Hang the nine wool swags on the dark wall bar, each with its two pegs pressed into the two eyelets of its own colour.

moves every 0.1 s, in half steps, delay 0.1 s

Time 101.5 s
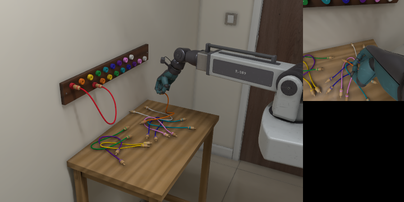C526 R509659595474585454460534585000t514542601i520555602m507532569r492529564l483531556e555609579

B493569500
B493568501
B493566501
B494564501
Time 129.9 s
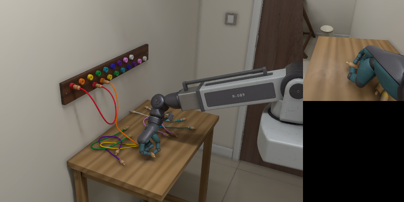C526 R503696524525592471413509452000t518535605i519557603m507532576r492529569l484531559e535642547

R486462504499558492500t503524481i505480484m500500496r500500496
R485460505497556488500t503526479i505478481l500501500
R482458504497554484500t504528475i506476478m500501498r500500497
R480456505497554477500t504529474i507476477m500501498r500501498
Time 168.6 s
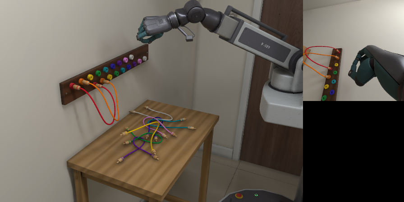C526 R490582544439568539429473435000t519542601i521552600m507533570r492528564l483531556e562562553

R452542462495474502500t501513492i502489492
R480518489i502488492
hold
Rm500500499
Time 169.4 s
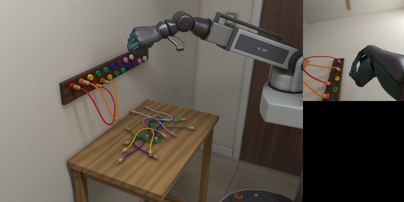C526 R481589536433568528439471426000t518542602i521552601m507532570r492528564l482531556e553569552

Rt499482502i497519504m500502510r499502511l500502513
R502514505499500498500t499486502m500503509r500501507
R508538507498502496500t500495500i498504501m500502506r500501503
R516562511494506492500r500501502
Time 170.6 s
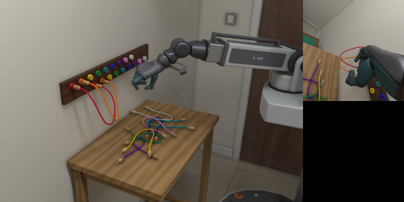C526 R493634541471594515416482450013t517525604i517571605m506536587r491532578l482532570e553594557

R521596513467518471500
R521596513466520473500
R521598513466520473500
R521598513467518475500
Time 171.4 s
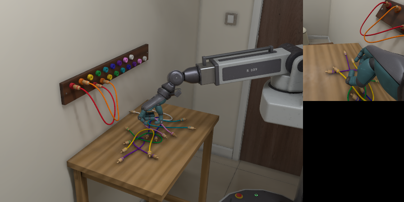C526 R502673542502596473403496478013t517525604i517571605m506536587r491532578l482532570e552622568

R517582503475512489500
R513572499483508492500
R509560496489506496500
R505538496
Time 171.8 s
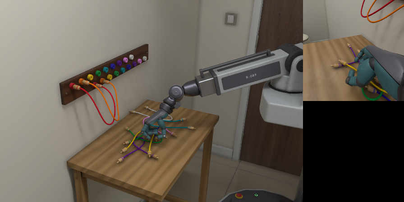C526 R506690541506591458401500486013t517525604i517571605m506536587r491532578l482532570e554638573

hold
R501500502500500500500
hold
R499500503
R486506502509502500500t500502500
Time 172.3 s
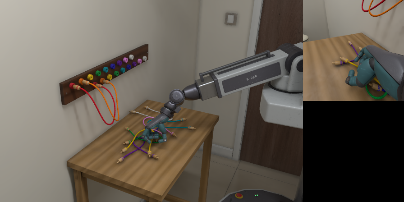C526 R506693541506590457401500487013t517525604i517571605m506536587r491532578l482532570e554642572

R469516503520506500500t501505498i501495498m500500499r500499498l501500499
R462528504527508501500t500501500i500499500m500501500r500499500l500500501
R467538504528508503500t500501499i500498499m499500500r500500499l500500501
R479536503521506504500t500507498i501493497m500499497r500499497l501500498
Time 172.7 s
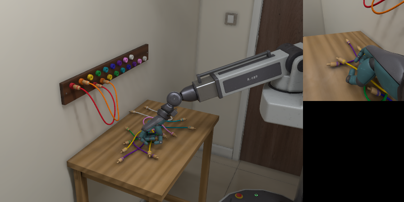C526 R501697541504594467400501490009t518529603i518568605m507536586r491531578l482532570e550643568

R490530502t500499500i500499500m500500501r500501500l500501501
R497520503t500502499i500497499m501500500r500500499l501500500
Rt500496501i499503502m500501502r500500501l500501502
Rt500498501
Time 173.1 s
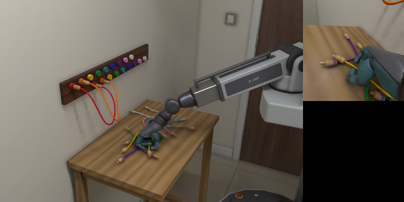C526 R498703542502597476400500493005t517530603i518565603m507536586r491531577l482532570e548647564

hold
Ri499503502
hold
Ri499502502
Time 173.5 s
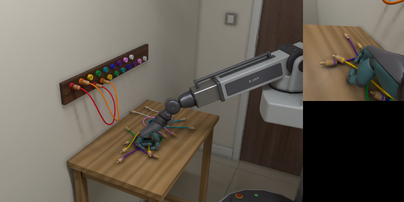C526 R498703542502597476400500493007t517529603i518566604m506536586r491531578l482532570e548647564

Rt500503501i500497501
Rt500504500i500496500
Rt500504500i501496500
Rt500503500i501495499
Rt500503500i501496499
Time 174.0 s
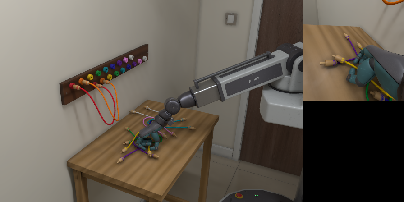C526 R498703542502597476400500493002t518532604i519562604m506536586r491531578l482533570e548647564

Ri500496499
Rt500503500i501496499
Rt500503501i501496500
Rt500503501i501496500
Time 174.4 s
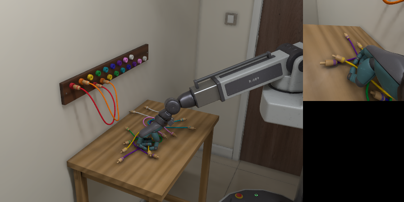C526 R498703542502597476400500493000t518535603i519558603m506536586r491531578l482533570e548647564

Rt500504500i500496499
Ri500495498
Rt499504500
R499504503t500501499i501498498
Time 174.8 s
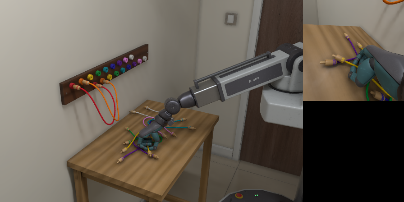C526 R498703542502597476400500493000t518538604i519555604m506536587r491531578l482533570e548647564

Rt500505497i501494495m500499498r500499497l501499498
R499502503t501510495i502490493m500498496r500499496l501499496
Rt501511494i503489492m500498496r500499496l502499496
Rm500498496r500499496l502500496
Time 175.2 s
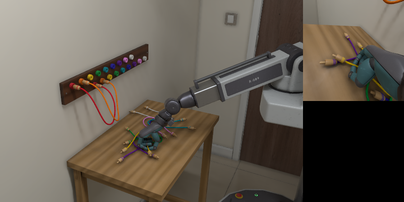C526 R498703542502597476400500493000t518538603i520554603m506535584r492530576l482532568e548647564

Rm500498496r500499496l502500496
Rm500499496r500499496l501499496
Rm500499496r500499496l501499496
Rm500499496r500499496l500499496
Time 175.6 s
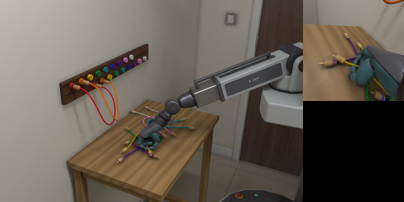C526 R498703542502597476400500493000t518539603i519554603m507533580r492529572l484531563e548647564

R509492505m500499496r500499496
R525476511m500499496r500499496l500500498
R533480516t501509496i502490494m500499496r500500496l500501498
R536504517t500505498i501493496r500500497l500500499
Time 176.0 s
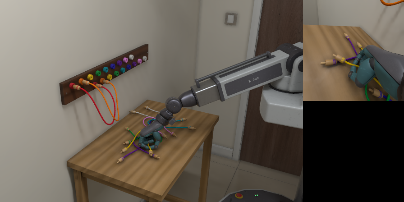C526 R501701543502597476400500493000t518539603i519554603m507532575r492528568l483530559e551645565

R527516512t500503498i501496497m500500499r500500499l500500501
R512508508t500497500i500504500m500502506r500500503l500501504
Rt499490501i498512502r499502509l500501511
R499496503t500488502i498514502m499504512r499502507l500501508
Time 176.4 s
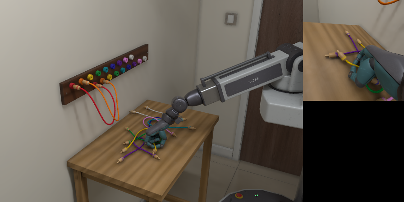C526 R506702545502597476400500493000t518538603i519555603m507532574r492528567l483531559e556646567

R500488500t500490502r500501505
R504478498t500496500m500502507r500501503l500501502
R506472495489500496500r500501503l500501502
R509472491476500491500l500501504
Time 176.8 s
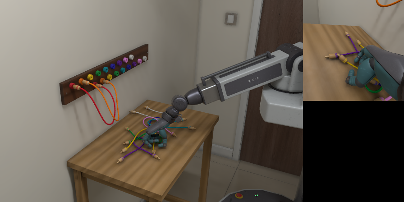C526 R506700545502597476400500493011t518526605i518569605m506536586r492530576l483532566e557644566

R512476488470502487500
R515476485474502490500
R514482487482500495500
Rl500500501
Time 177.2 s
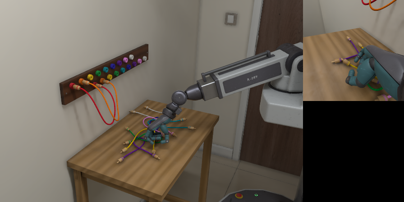C526 R510694541508590458400506493011t517526604i517569605m507536587r491531578l482532570e557641570

hold
hold
hold
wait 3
R488510492492504506500t500502500i500498500
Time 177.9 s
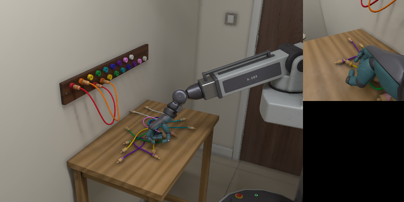C526 R510693540509590457400506493011t517526604i517569605m507536587r491531578l482532570e557641570

R477520482485508511500t500504499i500496499m500500499r500500499
R477532482481510515500t500501500i500499500m500501500
R483536486482510514500t500503499i500497499m500500499
R490534493489508509500t500499500i500501500m500500501
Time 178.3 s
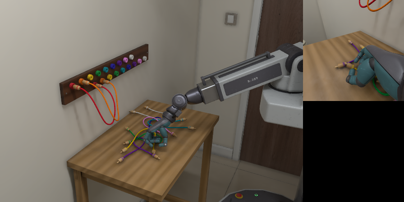C526 R507697537501586449400499497008t517529604i518567605m507536586r491531578l482532570e557647570

R496524500i500499500
R499514503t500502501i500496500
R499508503t500504501
Rt500504500i501495499
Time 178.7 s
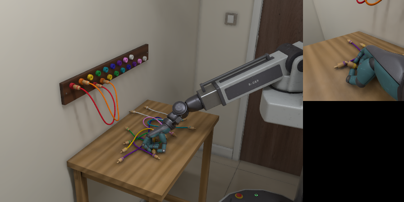C526 R505702536496583445400495500007t517529604i518566605m507536587r491531578l482532570e558654570

Rt500504500i501495499
R498504501i501495499
Rt500498500i500499500
Rt500505497i501494497m500499498r500500498l500500499
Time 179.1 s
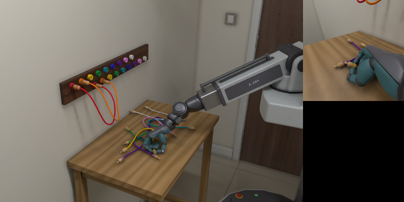C526 R505703536496583445400495500000t518533604i519560604m507536587r491531578l482532570e558654569

Rt500511495i502489494m500498496r500499496l501499497
Rt501515493i503486491m500498496r500499496l501499496
Rt501515493i503486491m500498496r500499496l502499496
Rm500498496r500499496l502500496
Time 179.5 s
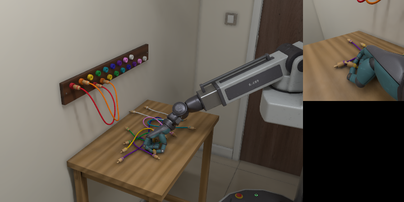C526 R505703536496583445400495500000t518534604i519559604m507534584r492530575l483531567e558654569

Rm500498496r500499496l501500496
R499486503t502521487i505481486m500499496r500499496l501499496
R499456503500502500500t503528478i506475477m500499496r500499496l500500497
R501424502499510498500t503528479i506475478m500499496r500499496l500500497
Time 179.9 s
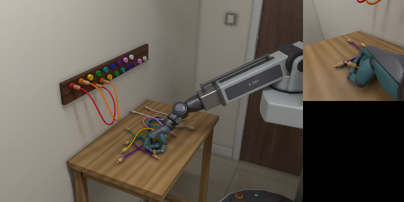C526 R505702536496583445400495500000t518534604i519558603m507532579r492529571l484531561e558653570

R501398502500522496500t502524483i505478483m500499496r500499496l500500497
R500384500504530489500t502520487i504481487m500499496r500500496l500500496
R500380500505536482500t503519487i504482487m500499496r500500496
R500380500507540477500t503522484i505480484m500500497r500500496l500501499
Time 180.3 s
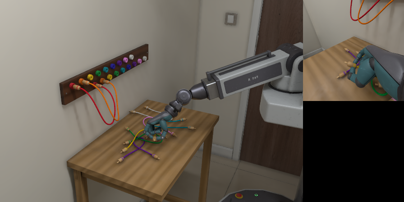C526 R505682536492584447401499513000t517535605i519558604m507531574r492528567l483530557e561636566

R501382502507548477500t503524481i505478481
R499384503506552484500t503527478i506476478m500501499r500501498
R500386500504552494500t504529476i507475476m500501499l501500501
R500388500500550500500m500501499
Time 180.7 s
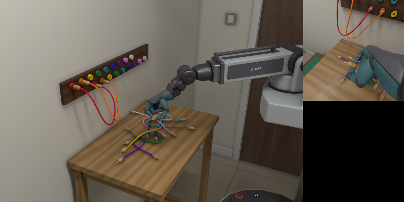C526 R506655536486588455414512549000t517535605i519558603m507531571r492529564l483531555e563606554

R502390499496548502500m500501499
R501392497494546501500
R498394496494548496500
R498394496494550492500
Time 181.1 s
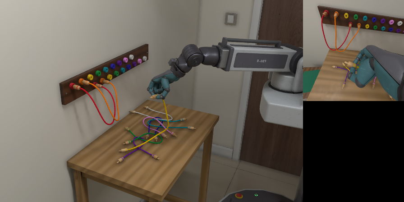C526 R506634536473587460432512573000t517535605i519558603m507532570r492529564l483531556e564593547

R498394496493550490500
R500394496493550490500
R500392496493550490500
R497392497491550491500
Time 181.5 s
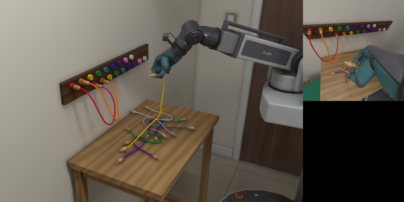C526 R506612535464587468464519591000t517535605i519558603m507532570r492529564l483531556e559573537

R493392499490548491500
R482420513490548493500
R460482538490546493500
R445540558490544493500
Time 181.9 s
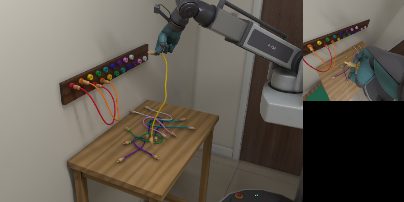C526 R504590537457587477503527596000t517535605i519558603m507532570r492529564l483531556e546552532

R442574566489544496500
R446586566490542498500
R448592565493538499500
R447592568495528498500
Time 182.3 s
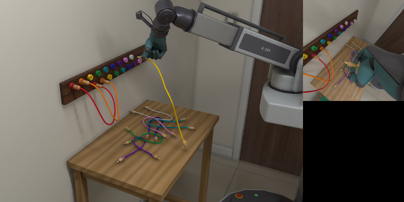C526 R492605550454587485533533588000t517535605i519558603m507532570r492529564l483531556e530564541

R443592569496516500500
R440586573
R440578573500500500500
R441564568
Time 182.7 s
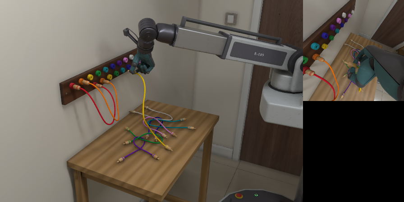C526 R480624564453587488542535584000t517535605i519558603m507532570r492529564l483531556e517579553

R444550562
R450536555
R457526546
R464516538
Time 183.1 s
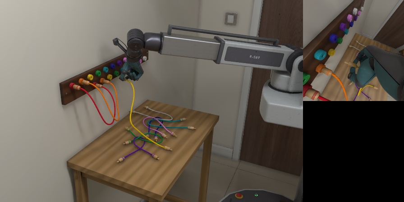C526 R470634575453587487542535584000t517535605i519558603m507532570r492529564l483531556e509586560

R473508527t504527476i506475478
R482504519t503524481i505478483m500500499r500500498l500499500
Rt502520485i504481487m500499498r500499497l500500499
R500500504t502516488i503484490
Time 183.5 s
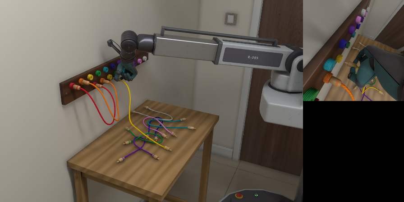C526 R464636581453587487542535584000t517535605i519558603m507532570r492529564l483531555e503588565

Rt502514490i503486491m500500499r499500499
Ri503485490m500500501l501500501
hold
hold
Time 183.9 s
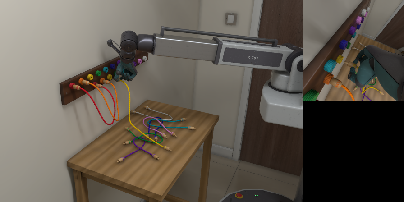C526 R464636581453587488542535584000t517535605i519559604m507532569r492528563l483531555e503588566

Rm500501501l500500502
hold
R497498503500504500500
R493498503500512500500
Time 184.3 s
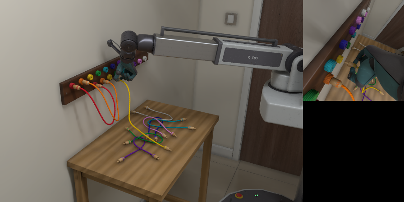C526 R464636581453587488542535584000t517535605i519559604m507532569r492528563l483531555e503588565

R489498505500514500500
R489500505
R490500507
R491498509
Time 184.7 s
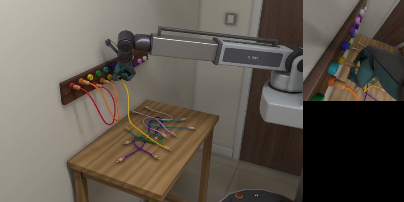C526 R462636582452587491548534581000t517535605i519559604m507533570r492528563l482531556e500588565

R493498508
R494500505t502516489i504484490r500501500
R493500503t502519487i504482487
R494500505t503522484i505479484
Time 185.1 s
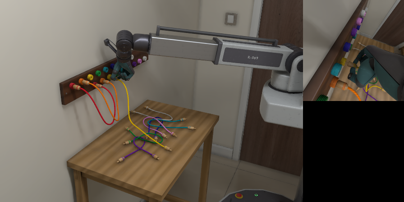C526 R460636582452587491548534581000t517535605i519559604m507533570r492529564l482531556e499588566

Rt504524481i506477481r500500499l501500501
R495500504500500500500t505526479i506476479
Rt506528476i507474476
hold
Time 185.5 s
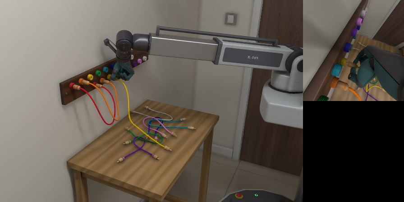C526 R460636583452587492548534581000t516536605i519558604m507533570r492529564l483531556e499588566

R495502502t506530474i507473473
R491504504502500499500t507530473
Ri508472472
R492498506t507529474
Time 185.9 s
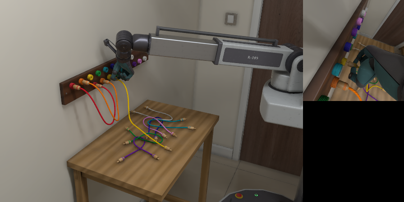C526 R460636583452587492548534581000t516537604i519559603m507533570r492529564l483531556e498588565

R492494506
R488496508
R483500510
R481502511
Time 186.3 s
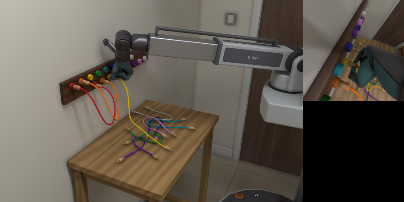C526 R459635583452587492548534581000t516537604i519560603m507533570r492529564l483531556e497588566

R481502511t507527476
R481500511t508527478i508470472
R485500511
hold
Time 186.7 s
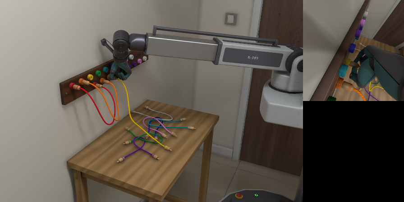C526 R457636584452587493549533581000t514539602i519561603m507533570r492529564l483531556e495588566

R486502508
R486502508
hold
hold
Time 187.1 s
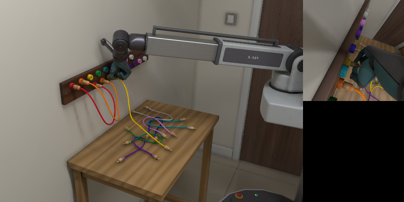C526 R457635584452587493549534581000t513539602i519561603m507533570r492529564l483531556e495588566

R497502503
R506502499
R506502499
hold
